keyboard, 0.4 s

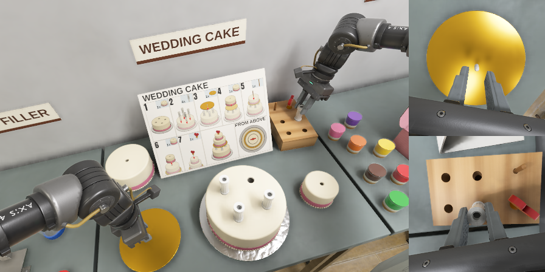R 306 592 633, -29 95 -9, -32 -1 95, 25. L -216 642 223, 9 100 4, 45 0 -89, 26. Base. Camera 704, -6 75 66, 100 8 0

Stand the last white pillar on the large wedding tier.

R> r9 x25
